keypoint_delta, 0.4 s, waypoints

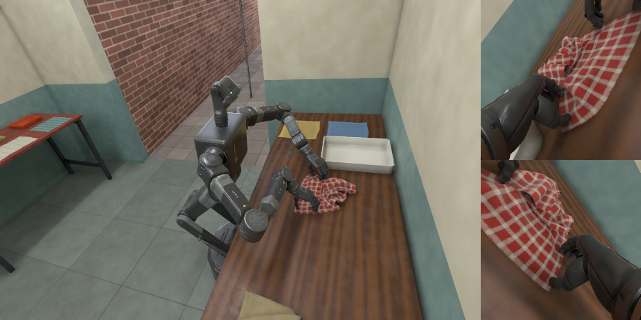R 190 960 891, -1 100 -9, 99 0 -11, 59, tips 15 10 124, 21 84 125, 4 84 125, -12 85 122, -27 86 109. L 298 967 1117, 14 99 -5, -58 13 81, 41, tips 15 -18 125, 21 -74 125, 4 -74 125, -13 -74 122, -28 -76 109. Base. Camera 986, -8 58 81, 99 13 0

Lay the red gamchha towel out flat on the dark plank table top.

R500509500505500499496500500t500501500i500499500m500499500r500500500l500500500 L506507492482497527493508511t500509500i500500500m500500500r500501500l500501500 B500500500
